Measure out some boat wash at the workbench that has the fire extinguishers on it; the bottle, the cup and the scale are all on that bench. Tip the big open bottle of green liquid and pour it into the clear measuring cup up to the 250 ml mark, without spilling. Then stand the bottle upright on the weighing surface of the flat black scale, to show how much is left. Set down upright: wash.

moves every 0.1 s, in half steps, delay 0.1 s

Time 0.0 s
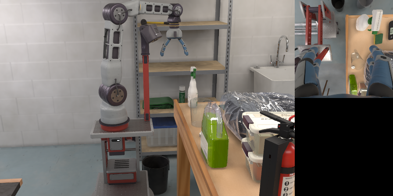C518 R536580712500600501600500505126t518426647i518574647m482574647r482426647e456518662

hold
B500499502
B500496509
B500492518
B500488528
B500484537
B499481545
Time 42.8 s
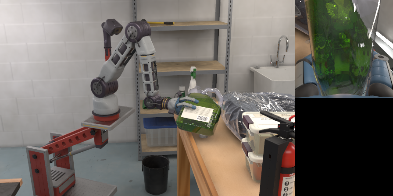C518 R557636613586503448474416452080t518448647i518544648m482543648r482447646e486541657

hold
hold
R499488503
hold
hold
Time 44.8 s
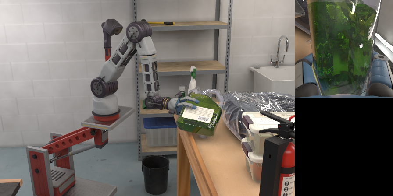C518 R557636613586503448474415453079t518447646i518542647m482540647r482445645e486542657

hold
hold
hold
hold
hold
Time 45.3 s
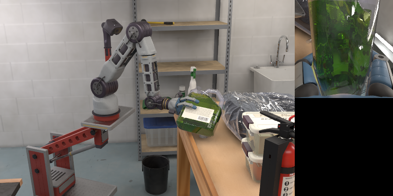C518 R557636613586503448474415453079t518447646i518542647m482540647r482445645e486542657

hold
hold
hold
hold
hold
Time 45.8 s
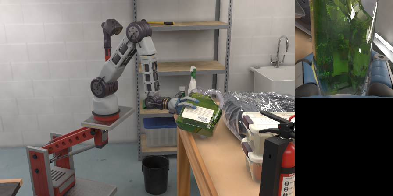C518 R557636613585503448474415453079t518447646i518542647m482540647r482445645e486542657

hold
hold
hold
hold
hold
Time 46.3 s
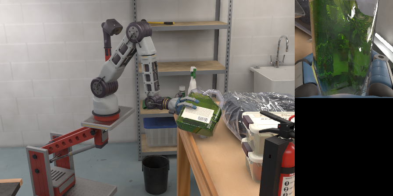C518 R557636613585503448474415453079t518447646i518542647m482540647r482445645e486542657

hold
hold
hold
hold
hold
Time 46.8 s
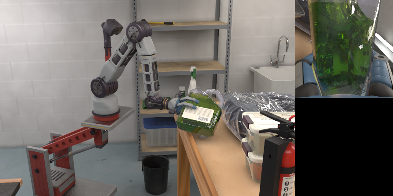C518 R557636613586503448474415453079t518447646i518542647m482540647r482445645e486542657

hold
hold
hold
hold
R500486500494498497500
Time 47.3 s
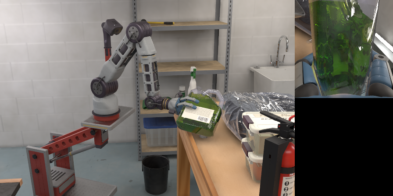C518 R557636613586503448474415453079t518447646i518542647m482540647r482445645e486542657

R503482501486496499500
R504478500478494502500
R502480503476494503500
R500484507479496503500
R497490511483498503500
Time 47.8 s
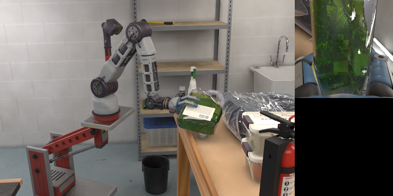C518 R558634614587500451479410462079t518447646i518542647m482540647r482445645e486542656

R497488511483500503500
R497484506483500503500
R498476504483500503500
R497472499483500503500
R495472496483502503500
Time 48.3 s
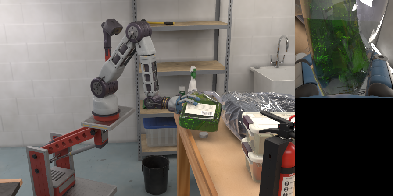C518 R558633615588500452485405473080t518445645i518541647m482538647r482443645e485541657

R499470498483500503500
R496470498485502502500
R496470498485500502500
R497472499485500502500
R499478498488500500500
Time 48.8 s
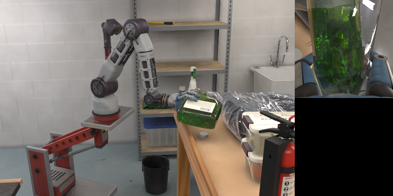C518 R557629614587501452491402483080t518445645i518540647m482538647r482443645e481537659

R500484500492500498500
R500490500
hold
hold
hold
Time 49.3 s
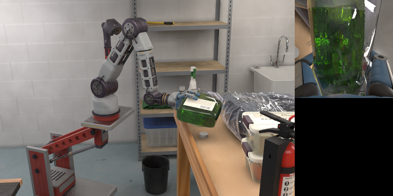C518 R557628614587500451492401486080t518445645i518541647m482538647r482443645e481537659

R498486501
R498484501
hold
hold
hold
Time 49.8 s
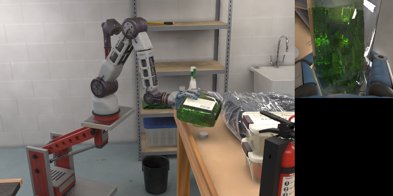C518 R557628614587500451492401485080t518445645i518541647m482538647r482443645e480537660

hold
hold
hold
hold
hold
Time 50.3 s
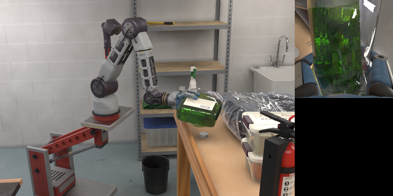C518 R557628614587500451492401485080t518445645i518541647m482538647r482443645e480537660

hold
hold
hold
hold
hold
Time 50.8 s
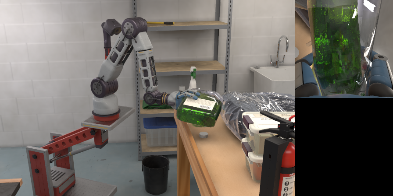C518 R557628614587500451492401485080t518445645i518541647m482538647r482443645e480537660

hold
hold
hold
hold
hold
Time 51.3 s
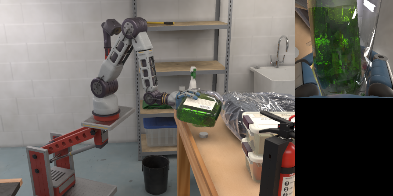C518 R557628614587500451492401485080t518445645i518541647m482538647r482443645e480537660

hold
hold
hold
hold
hold
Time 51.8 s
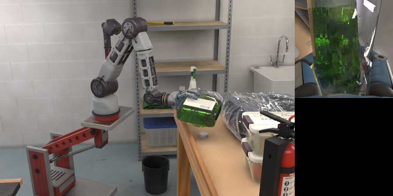C518 R557628614587500451492401485080t518445645i518541647m482538647r482443645e480537660

hold
hold
hold
hold
hold
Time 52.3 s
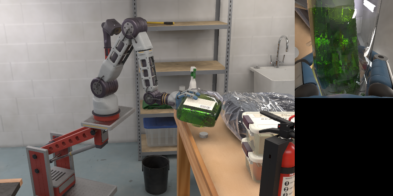C518 R557628614587500451492401485080t518445645i518541647m482538647r482443645e480537660

hold
hold
hold
hold
hold
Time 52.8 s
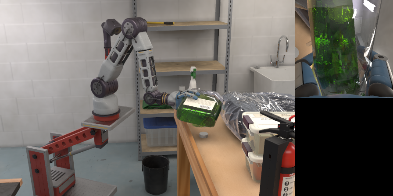C518 R557628614587500451492401485080t518445645i518541647m482538647r482443645e480537660

hold
hold
hold
hold
hold
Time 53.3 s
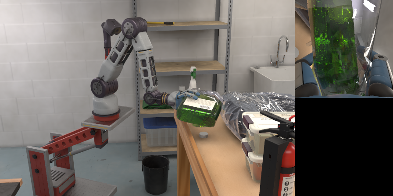C518 R557628614587500451492401485080t518445645i518541647m482538647r482443645e480537660

hold
hold
hold
hold
hold
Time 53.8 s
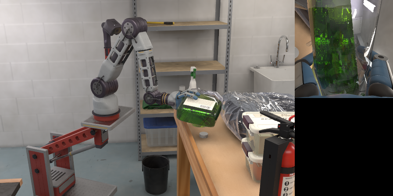C518 R557628614587500451492401485080t518445645i518541647m482538647r482443645e480537660

hold
hold
hold
hold
hold
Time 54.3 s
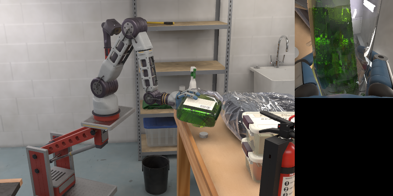C518 R557628614587500451492401485080t518445645i518541647m482538647r482443645e480537660

hold
hold
hold
hold
hold
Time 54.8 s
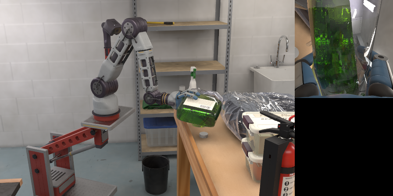C518 R557628614587500451492401485080t518445645i518541647m482538647r482443645e480537660

hold
hold
hold
hold
hold
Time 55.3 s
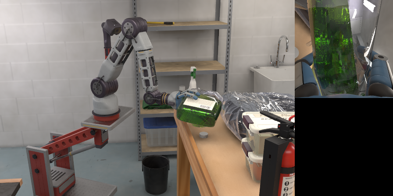C518 R557628614587500451492401485080t518445645i518541647m482538647r482443645e480537660

hold
hold
hold
hold
hold
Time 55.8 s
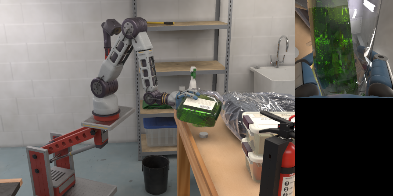C518 R557628614587500451492401485080t518445645i518541647m482538647r482443645e480537660

R498490501
R499498503502500492500
R499508503507500489500
R502514503512500488500
R502512503513500487500
